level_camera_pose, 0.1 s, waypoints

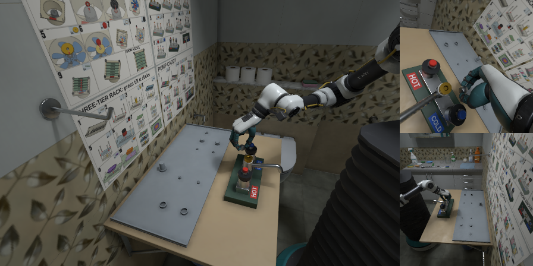R 151 486 640, -1 100 0, -99 -1 -16, 16, tips 16 30 124, 24 63 125, 6 61 125, -10 43 56, -22 42 51. Base. Camera 638, -2 55 84, 100 3 0
R538621410499600500401499484016t500500500i500500500m500500500r500500500l500500500 B500500500

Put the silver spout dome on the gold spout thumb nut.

R542618401500600501400500506002t501513496i499493498m500493498 B500499500
